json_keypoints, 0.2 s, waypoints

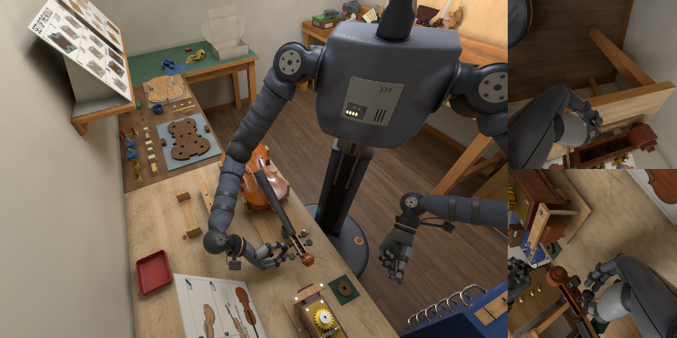R 421 -109 876, -74 66 -8, 35 29 -89, 18, tips 15 30 124, 24 63 125, 6 63 126, -10 40 66, -21 39 60. L 360 219 877, 100 -4 0, 0 0 100, 0, tips 15 -42 124, 23 -50 126, 6 -50 125, -10 -42 60, -22 -40 55. Base. Camera 735 -12 1610, -59 -34 -73, -44 90 -6
{"right": {"points": [510.4, -189.1, 885.4, 414.6, -114.9, 892.9, 427.7, -104.0, 859.5], "thumb": [14.7, 30.4, 124.3], "index": [23.9, 63.1, 125.3], "middle": [6.0, 62.7, 125.5], "ring": [-9.8, 40.3, 66.0], "little": [-21.4, 39.3, 59.8]}, "left": {"points": [239.9, 224.0, 877.5, 359.8, 219.5, 887.2, 359.8, 219.5, 867.2], "thumb": [14.9, -41.8, 123.6], "index": [23.4, -50.4, 125.7], "middle": [6.1, -50.3, 124.9], "ring": [-9.8, -41.7, 60.1], "little": [-21.6, -40.4, 54.6]}, "base": [0.0, 0.0, 0.000]}

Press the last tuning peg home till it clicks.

{"right": {"points": [507.8, -187.9, 885.7, 411.9, -113.7, 893.3, 425.1, -102.7, 859.8], "thumb": [14.7, 30.2, 124.3], "index": [24.0, 63.7, 125.8], "middle": [6.0, 62.9, 125.6], "ring": [-9.8, 39.9, 66.4], "little": [-21.1, 39.3, 59.9]}, "left": {"thumb": [16.0, -44.4, 122.8], "index": [23.6, -49.1, 124.9], "middle": [5.8, -49.0, 124.1], "ring": [-10.0, -41.6, 59.3], "little": [-20.8, -40.4, 54.0]}, "base": [-0.1, 0.0, 0.000]}
